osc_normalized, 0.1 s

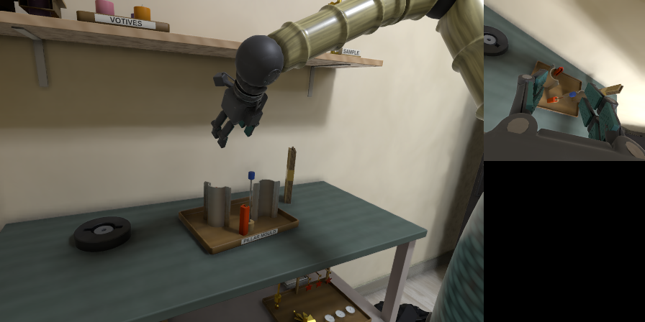R 671 -127 340, 62 -39 -68, -26 -92 30, 68. Base. Camera 205 369 453, 63 -73 -27, -74 -67 5

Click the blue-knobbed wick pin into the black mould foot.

[-0.001, -0.095, -0.077, 0.086, 0.104, 0.044, 0.21, 0.000, 0.000, 0.000]
